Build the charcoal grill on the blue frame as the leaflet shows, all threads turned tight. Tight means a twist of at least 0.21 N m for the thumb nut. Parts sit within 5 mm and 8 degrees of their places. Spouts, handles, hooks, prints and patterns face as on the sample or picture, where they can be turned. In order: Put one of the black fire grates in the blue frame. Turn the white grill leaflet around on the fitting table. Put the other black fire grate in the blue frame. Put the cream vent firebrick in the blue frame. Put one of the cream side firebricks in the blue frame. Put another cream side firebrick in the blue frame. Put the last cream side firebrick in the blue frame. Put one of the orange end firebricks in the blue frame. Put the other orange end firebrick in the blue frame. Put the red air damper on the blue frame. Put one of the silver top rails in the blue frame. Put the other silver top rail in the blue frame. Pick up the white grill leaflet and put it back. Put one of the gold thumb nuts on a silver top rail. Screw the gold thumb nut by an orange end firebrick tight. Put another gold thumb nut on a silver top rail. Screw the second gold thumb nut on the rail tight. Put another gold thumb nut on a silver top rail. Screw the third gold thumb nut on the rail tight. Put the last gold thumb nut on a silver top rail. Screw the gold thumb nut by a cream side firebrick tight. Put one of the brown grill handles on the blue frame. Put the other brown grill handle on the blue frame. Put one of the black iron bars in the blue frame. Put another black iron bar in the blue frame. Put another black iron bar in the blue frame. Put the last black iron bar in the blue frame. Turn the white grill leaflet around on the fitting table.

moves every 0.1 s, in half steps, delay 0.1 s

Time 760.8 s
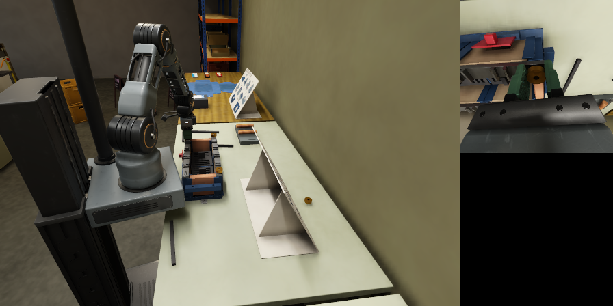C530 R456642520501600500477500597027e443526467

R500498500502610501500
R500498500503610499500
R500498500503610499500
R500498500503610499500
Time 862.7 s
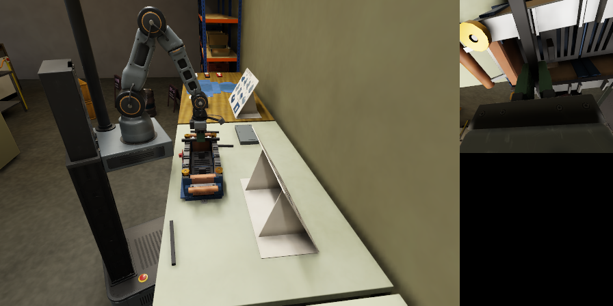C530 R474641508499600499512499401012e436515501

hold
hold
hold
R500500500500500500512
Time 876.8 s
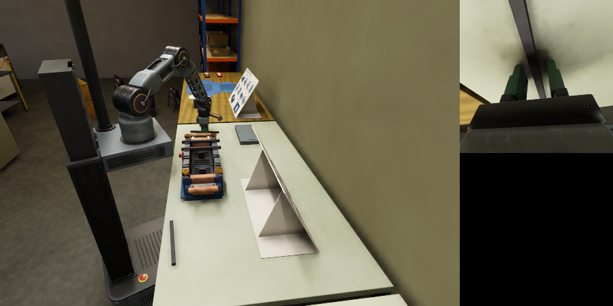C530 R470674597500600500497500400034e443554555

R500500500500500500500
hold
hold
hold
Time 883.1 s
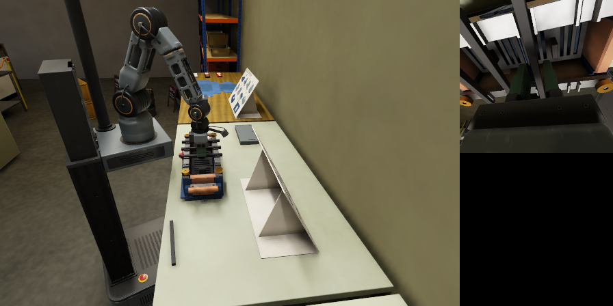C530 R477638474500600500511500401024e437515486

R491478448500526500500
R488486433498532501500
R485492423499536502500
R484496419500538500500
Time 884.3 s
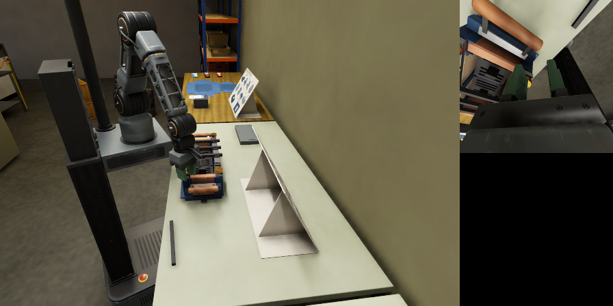C530 R467636426499600500437500422035e432518467

R485514417498540501500
R485520417498540501500
R483528417500538500500
R483534417500538500500
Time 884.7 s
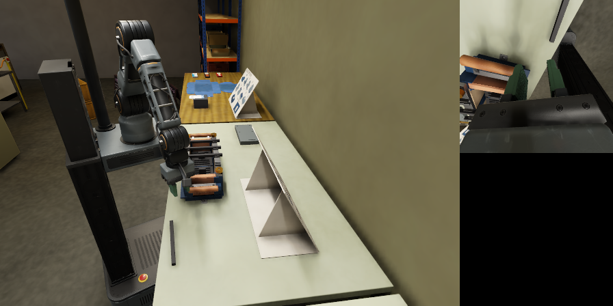C530 R464639411499600500420499440035e432524457

R484548419498538501500
R485560423498536501500
R487570437500530500500
R491572455500522500500
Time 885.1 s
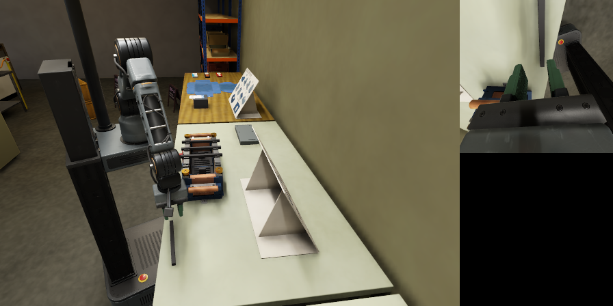C530 R460650392499600500405499468035e434534444

R494564475498512501500
R498548488498506499500
R501534496
R499524498
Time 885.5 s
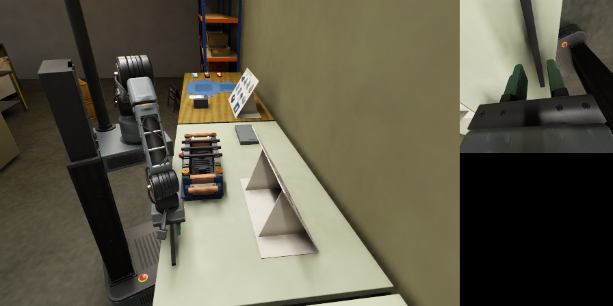C530 R459663387499600500403499476035e435545435

R500514500
hold
hold
hold
R500510500500502500500
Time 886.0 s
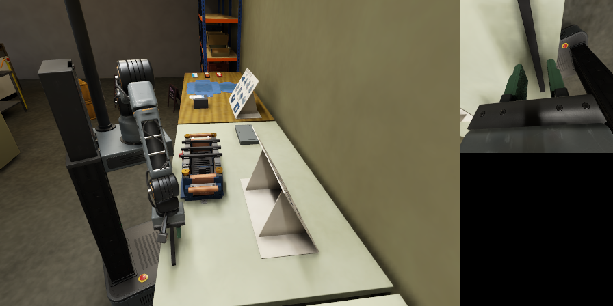C530 R459665387499600500403499476035e436548434

R498520501
R498530501
R500530500
R501526502
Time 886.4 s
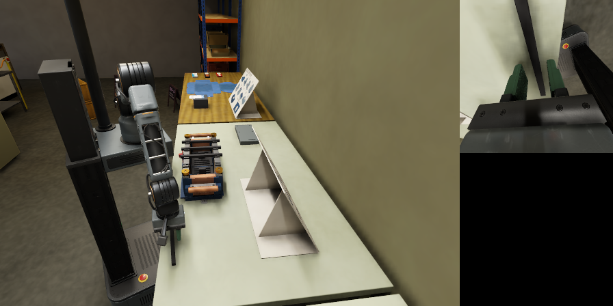C530 R459669387499600500403499477035e436550433

R500518500
R500510500
hold
hold
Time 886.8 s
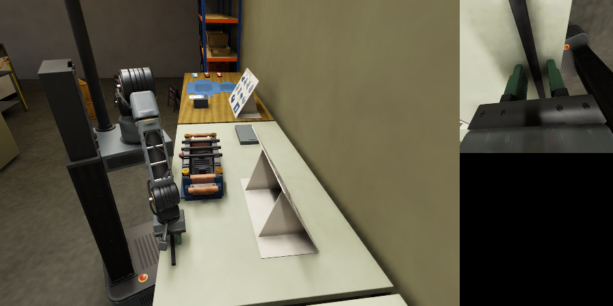C530 R459674387499600500403499477035e437553431

R500500500500500500465
hold
hold
hold
hold
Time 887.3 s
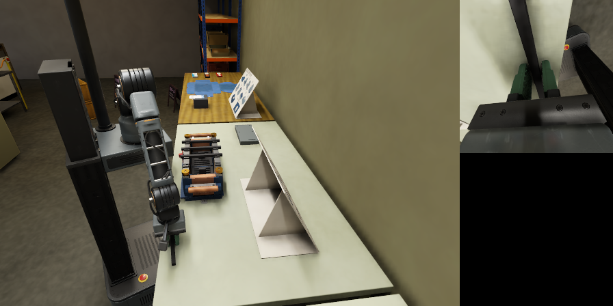C530 R459674387499600500403499477016e437553431

hold
hold
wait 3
R501484502
R501466502
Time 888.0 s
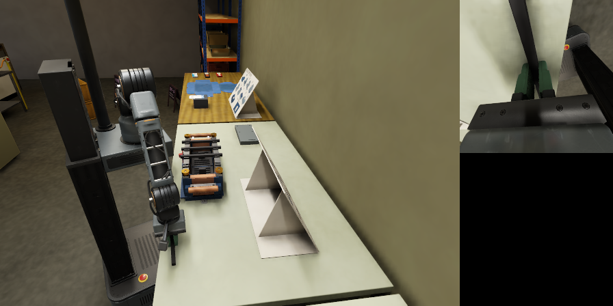C530 R459673387499600500403499477012e437553431

R502440506500496500500
R505420515500492500500
R508412527500486500500
R512416538500478500500
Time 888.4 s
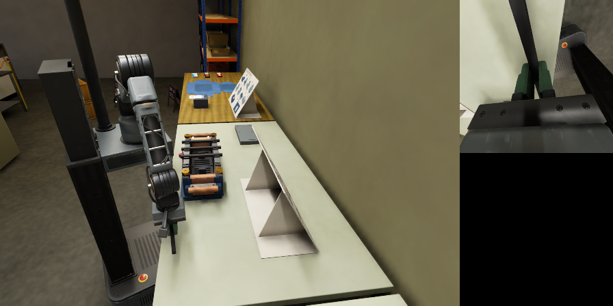C530 R459660389500600499404499473012e436545436

R514424548500470500500
R517432557501466502500
R518444566502464501500
R518456566502462499500
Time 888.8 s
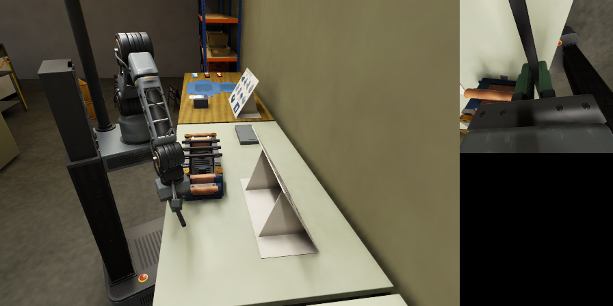C530 R463644400499600499412499452012e434531447

R518464566500460500500
R518470566500460500500
R520476567500462500500
R520480565502462499500
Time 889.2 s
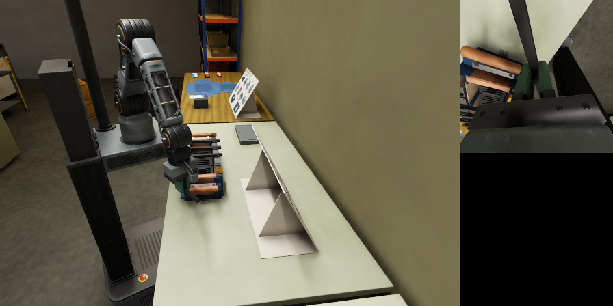C530 R467637414499600499430499429012e433523458

R520484565502462499500
R518486566500462500500
R518486568500462500500
R518486568502460499500
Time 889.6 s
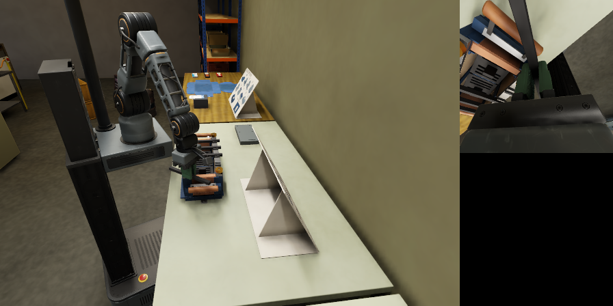C530 R471633428500600499452499412012e432519467

R520490565502460499500
R520492565500462500500
R518494566500462500500
R518498566500462500500
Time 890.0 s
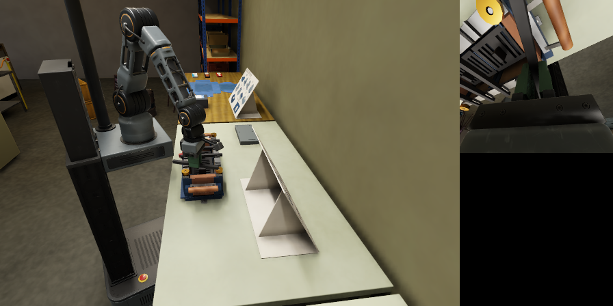C530 R475631442500600499480499402012e432516474

R518502559500464500500
R516508552502468501500
R512514540502476499500
R507520529500484500500
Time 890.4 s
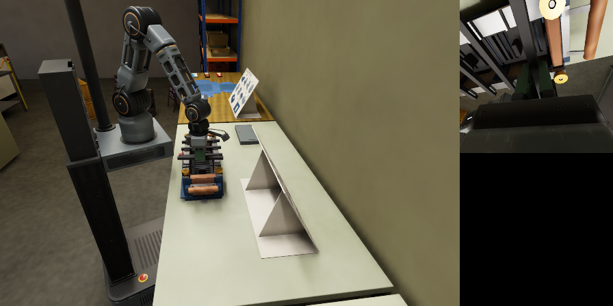C530 R479633454499600500505500400012e433515479

R503520518500490500500
R503518510
R501510504500498500500
hold
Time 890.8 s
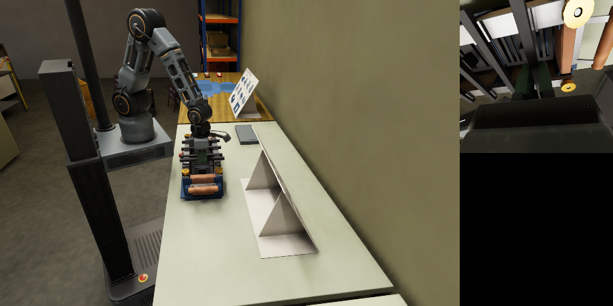C530 R480637458499600500511500401012e436516480

hold
hold
R499506498
R499514498
R499516498
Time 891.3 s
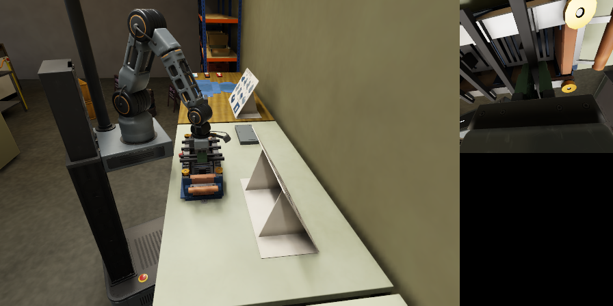C530 R480637458499600500512500401012e437517479

R499516498
R500514500
R500512500
hold
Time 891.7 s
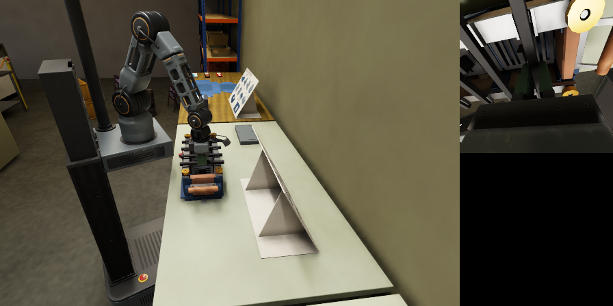C530 R479641458499600500512500401012e440518478

hold
hold
R500500500500500500512
hold
hold
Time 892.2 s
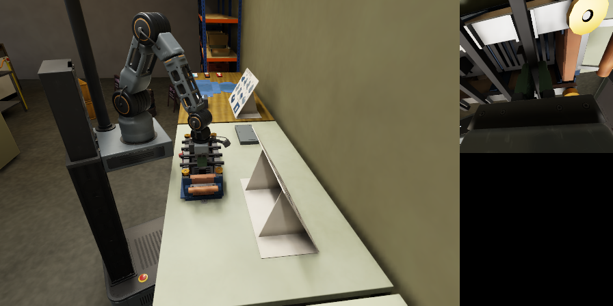C530 R479642458499600500512500401012e440519477

hold
hold
hold
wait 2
R500484500500500500514
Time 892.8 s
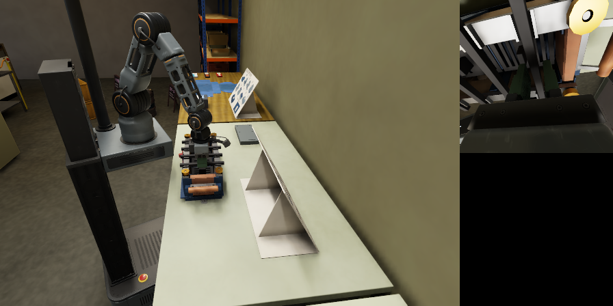C530 R479642458499600500512500401024e440519477

R502464501500502500500
R507442508500506500500
R516426518500512500500
R527428534500524500500
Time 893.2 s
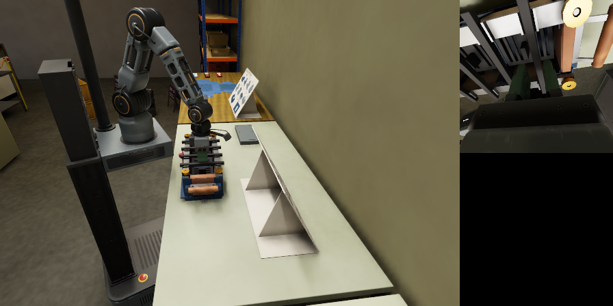C530 R480633459500600499508499400030e435516480

R537440547502534499500
R545458551502538499500
R547470553500538500500
R545480553500540500500
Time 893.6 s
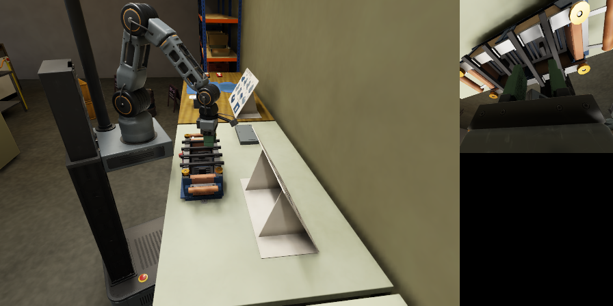C530 R489621468500600499484499401038e429512487

R545484553502540499500
R542486550502536499500
R539488545500532500500
R529492533500524500500
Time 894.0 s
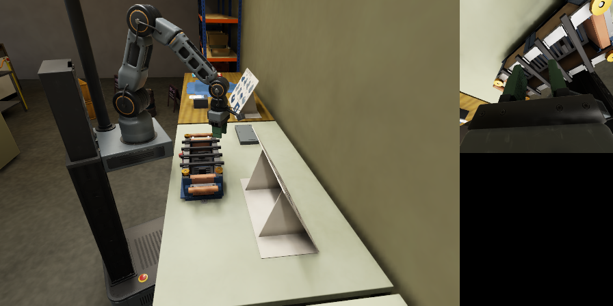C530 R498618479500600499458499409038e432513490

R519494521502516499500
R510496512502508499500
hold
hold
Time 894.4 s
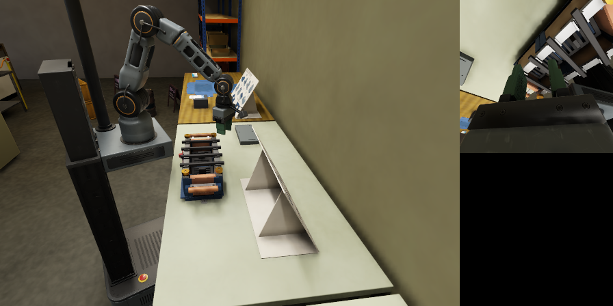C530 R502617483500600500449500414038e434514491

hold
hold
B498500505
B494500513
B490500524
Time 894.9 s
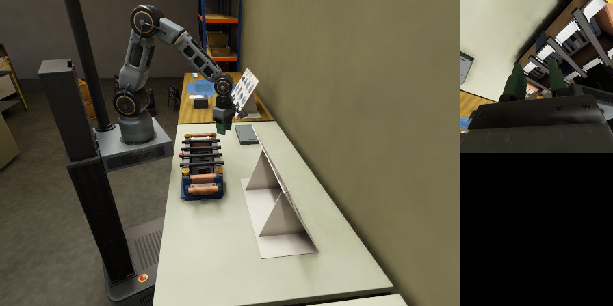C530 R501617484500600500449500414038e434514491

B486500533
B482499542
R498500500 B478499550
B475499557
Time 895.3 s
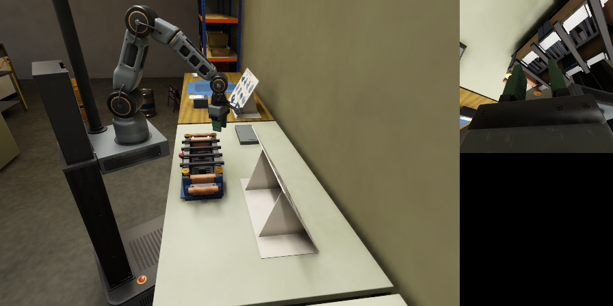C530 R495617492500600500459500409038e429514492

B472498563
R500500502 B470498570
B468498574
B466497577
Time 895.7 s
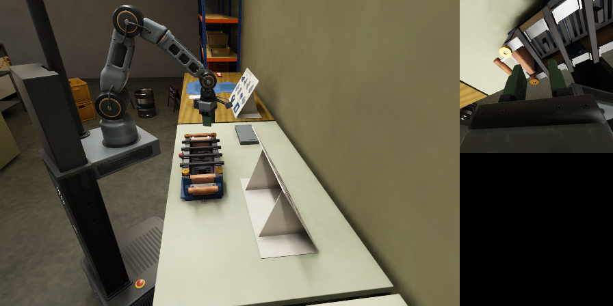C530 R482617505500600500477500403038e418514493

B465497581
B464497582
B464497581
B464497581
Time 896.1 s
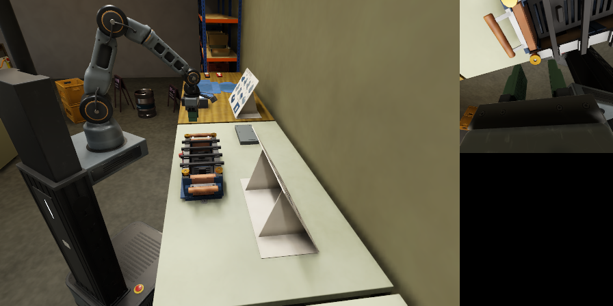C530 R463617518500600500501500400038e404514490

B465497580
B466497577
B467497573
B470498567
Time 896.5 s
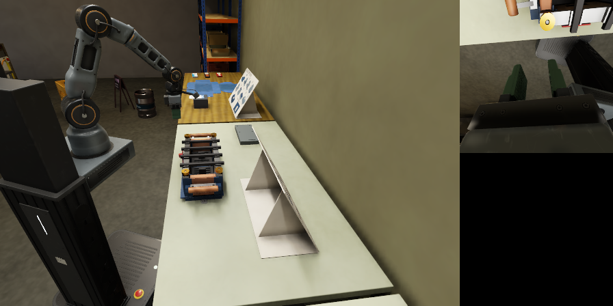C530 R442617525500600500525500403038e391514484

B473498561
R502500501 B476498555
B478498548
R501500498 B482499539
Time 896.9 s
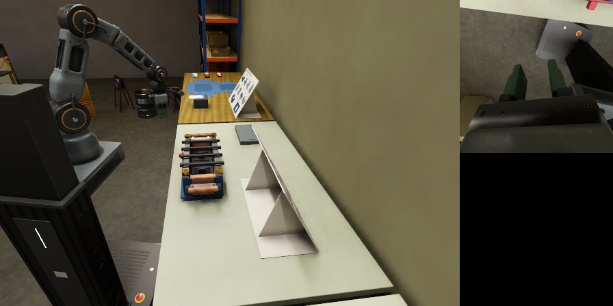C530 R425617527500600500542500409038e381514477

B486499531
B491499523
R501500501 B495499514
B497499503
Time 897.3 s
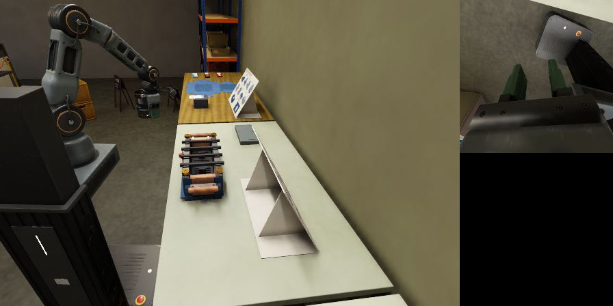C530 R417617526500600500549500413038e377514472

B491499491
B480500477
R500498494500502500500 B468500459
R503498494 B458502443
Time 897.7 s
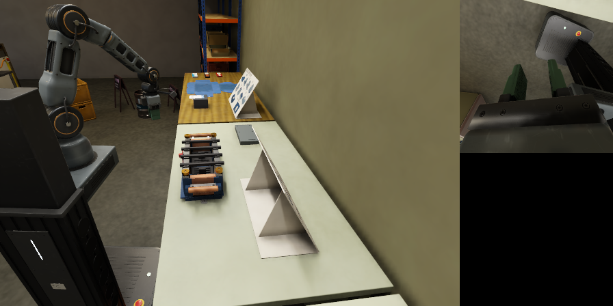C530 R420617519500600500546500411038e378514467

R503500497 B450503431
B444504423
B440505421
B438505420
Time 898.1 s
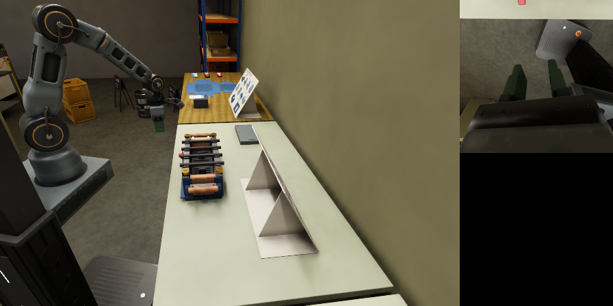C530 R434617484500600500528500404038e382514444

B439505423
B443505428
B450504436
B458503449
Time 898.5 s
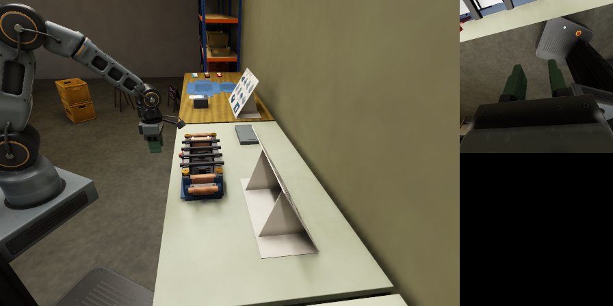C530 R441617441500600500506500400038e381514413

B468502463
B479502476
R501500504 B491501490
hold
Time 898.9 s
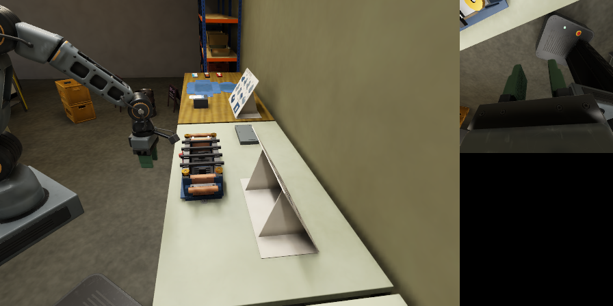C530 R440617420500600500496500400038e378514396

hold
hold
R498500500
hold
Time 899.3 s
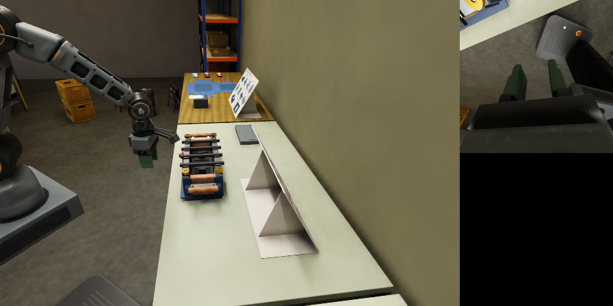C530 R440617421500600500496500400038e378514396

hold
hold
B501500499
B505500494
B513500484
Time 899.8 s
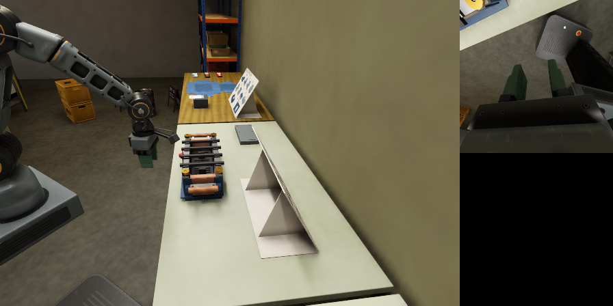C530 R440617422500600500496500400038e378514396

B523499470
B533499456
R502502500 B542498446
B549497438
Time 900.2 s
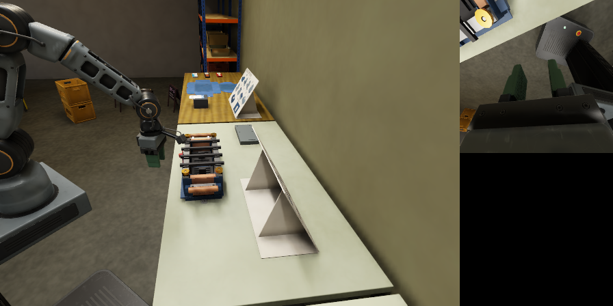C530 R448617422500600500489500401038e384514401

R502500498 B555496430
R502500498 B560495425
B564495421
B566494420
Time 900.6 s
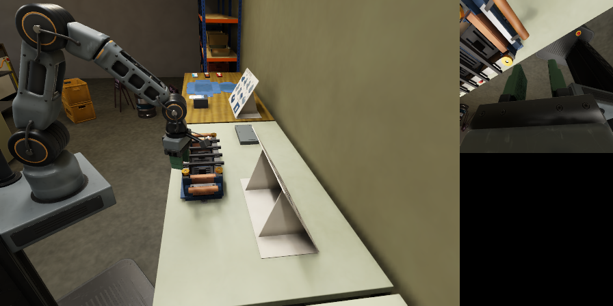C530 R466617419500600500473500404038e403514410

B566494420
B565494422
B563495427
B559495432
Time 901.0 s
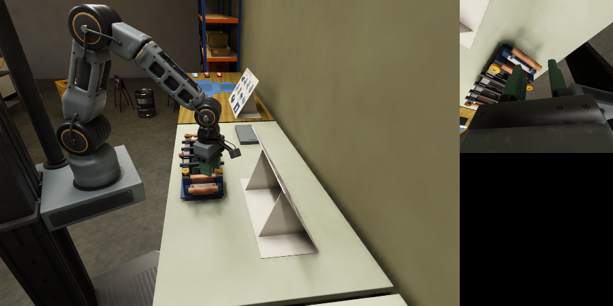C530 R494617409500600500448500415038e427514417

B553496438
B546497447
B538497458
B530498466
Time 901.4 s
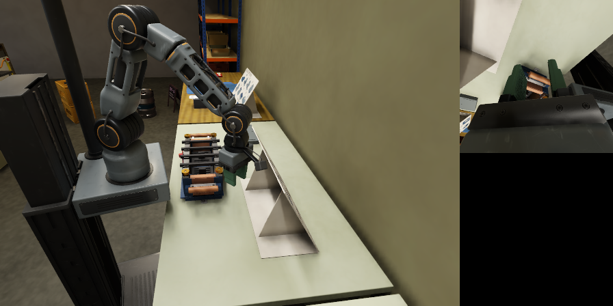C530 R513617398500600500433500426038e449514418

R498500501 B520498478
B510499491
R499498503
R498498501
